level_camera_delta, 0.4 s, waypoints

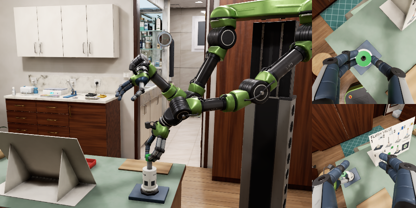R -128 198 1228, -48 62 -62, -79 0 61, 70, tips 0 -44 146, 12 43 147, -12 43 147. L -22 428 1118, -38 88 -28, -51 6 86, 25, tips 0 22 145, 12 -20 146, -12 -21 146. Base. Camera 1399, 0 18 98, 100 -1 0

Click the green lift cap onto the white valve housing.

R500500500500500500501i500501500m500500500 L506489504500500500519t500511500i500488500m500488500 B500500500
